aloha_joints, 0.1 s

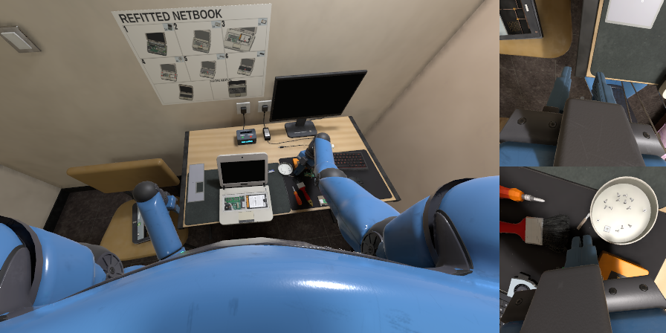R joints 20 36 37 16 -97 -142, 518 -308 771, -29 39 -87, 85 52 -5, 3. L joints 23 -12 122 0 -109 -24, 330 325 855, 0 1 -100, -1 -100 -1, 34. Torso joints 705. Base. Head -5 60. Camera 96 -5 1614, 49 -4 -87, -8 -100 0
[0.407, -0.209, 2.123, -0.005, -1.911, -0.418, 0.36, 0.343, 0.626, 0.638, 0.274, -1.691, -2.476, 0.04, 0.705, 0.000, 0.000, 0.000, -0.081, 1.051]

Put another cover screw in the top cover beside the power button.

[0.407, -0.210, 2.124, -0.005, -1.911, -0.418, 0.36, 0.343, 0.605, 0.697, 0.275, -1.728, -2.466, 0.06, 0.705, 0.000, 0.000, 0.000, -0.081, 1.051]
